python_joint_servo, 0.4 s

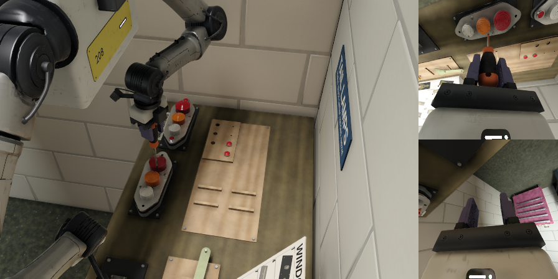R joints -1 55 -85 118 -148 54 101, -4 -207 116, -38 23 -90, -51 -86 0, 44. L joints 28 37 -109 140 16 -97 -96, 92 120 238, 0 0 -100, 40 92 0, 31. Torso joints 693. Camera 423 -656 1010, -15 70 -70, 98 20 -1
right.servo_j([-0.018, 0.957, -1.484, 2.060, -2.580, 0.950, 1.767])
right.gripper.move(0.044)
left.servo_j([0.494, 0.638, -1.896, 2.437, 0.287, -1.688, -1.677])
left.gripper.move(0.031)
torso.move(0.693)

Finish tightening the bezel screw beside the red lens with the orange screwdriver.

right.servo_j([-0.018, 0.956, -1.484, 2.059, -2.580, 0.951, 1.767])
left.servo_j([0.513, 0.695, -1.901, 2.351, 0.287, -1.553, -1.725])
left.gripper.move(0.000)
